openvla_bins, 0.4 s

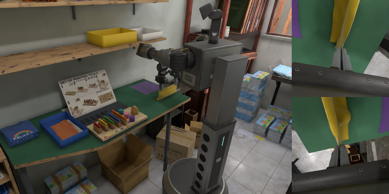R 278 -128 2002, -2 89 45, -69 -34 63, 3. L 134 -67 1878, -2 89 46, 70 34 -63, 2. Base. Camera 895, 2 -89 -46

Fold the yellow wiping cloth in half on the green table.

143 153 123 127 129 126 10 143 153 124 128 128 128 0 128 128 128
